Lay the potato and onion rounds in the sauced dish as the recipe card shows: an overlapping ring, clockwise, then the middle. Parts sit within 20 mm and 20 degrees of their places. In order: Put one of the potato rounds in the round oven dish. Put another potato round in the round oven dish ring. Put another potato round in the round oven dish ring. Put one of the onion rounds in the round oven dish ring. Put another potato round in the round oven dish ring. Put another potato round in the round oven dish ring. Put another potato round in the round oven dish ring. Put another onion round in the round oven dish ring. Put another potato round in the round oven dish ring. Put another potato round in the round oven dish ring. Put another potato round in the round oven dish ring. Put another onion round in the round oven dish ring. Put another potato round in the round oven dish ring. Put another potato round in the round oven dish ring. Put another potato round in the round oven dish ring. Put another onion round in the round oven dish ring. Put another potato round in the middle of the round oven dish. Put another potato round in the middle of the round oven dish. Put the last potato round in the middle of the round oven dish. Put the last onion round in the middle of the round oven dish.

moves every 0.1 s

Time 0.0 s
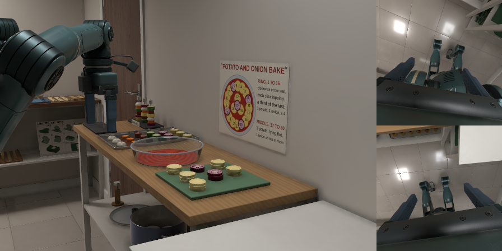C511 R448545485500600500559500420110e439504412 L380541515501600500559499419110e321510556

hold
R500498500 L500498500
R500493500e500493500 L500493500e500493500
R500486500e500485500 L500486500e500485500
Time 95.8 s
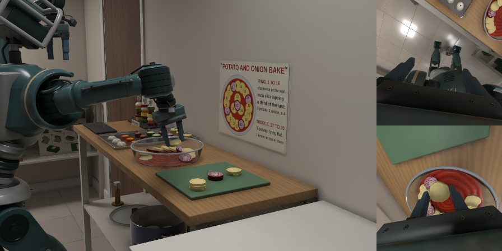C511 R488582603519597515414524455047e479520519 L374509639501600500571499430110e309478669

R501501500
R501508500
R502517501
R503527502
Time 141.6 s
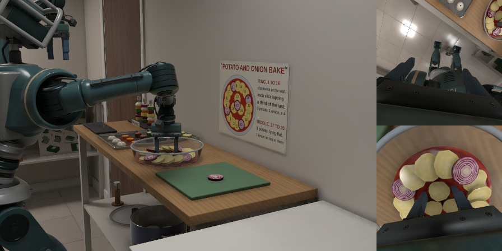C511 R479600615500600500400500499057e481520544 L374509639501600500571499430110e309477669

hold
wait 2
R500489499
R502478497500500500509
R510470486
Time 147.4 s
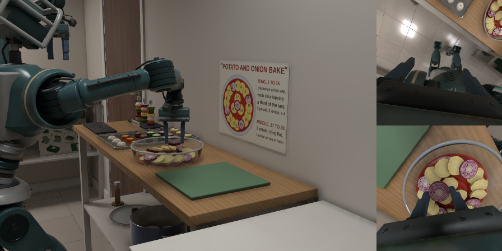C511 R485584613500600500400500504047e481517539 L374509639501600500571499430110e309478669

R481500531
R487500521
R494500510
hold
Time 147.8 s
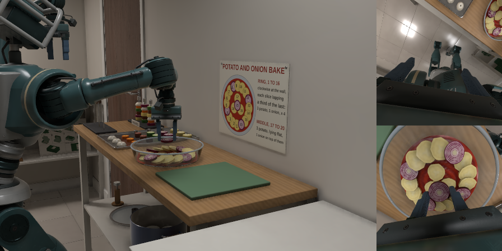C511 R478584623501600500400501504047e480517549 L374509639501600500571499430110e309478669

hold
R501507499
R501516500
R501524500
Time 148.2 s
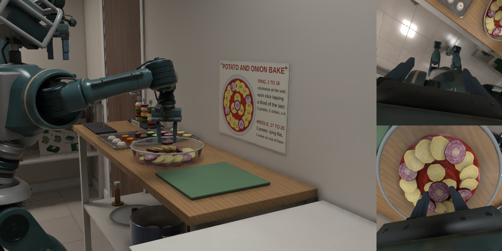C511 R479587623501600500400500504047e480518549 L374509639501600500571499430110e309478669

R501528500
R501522499
R500513499500500501510
R500506500
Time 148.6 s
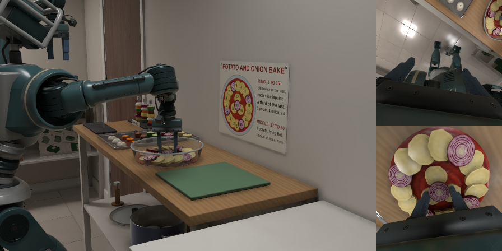C511 R479597623500600500400500504047e481523550 L374509639501600500571499430110e309478669

hold
hold
hold
hold
R500491500e499493499
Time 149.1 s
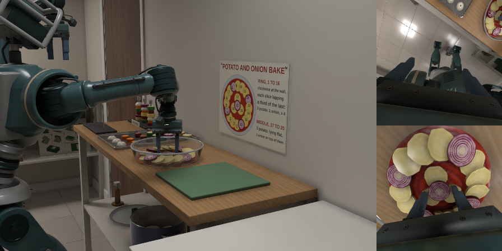C511 R479597623499600500400499504057e481523550 L374509639501600500571499430110e309478669

R500481500e498488499
R499468501
R499457501500500499533
R500452502
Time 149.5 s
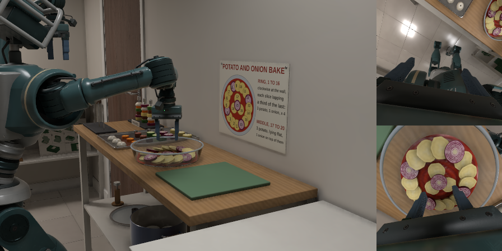C511 R479581623501600501400501504064e480516549 L374509639501600500571499430110e309478669

R500452503499500500500
R500451505
R499454505
R499465504
